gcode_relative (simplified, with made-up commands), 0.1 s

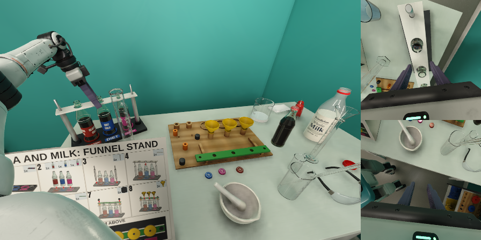R 377 -190 197, 12 17 -98, 81 -59 0, 42. L 409 722 201, 24 -10 -97, 37 93 0, 62. Base. Head 36 35. Camera 141 52 528, 66 48 -57, 59 -81 0

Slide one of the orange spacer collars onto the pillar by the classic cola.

T2 G91 G1 X-0.6 Y0.8 Z6.0
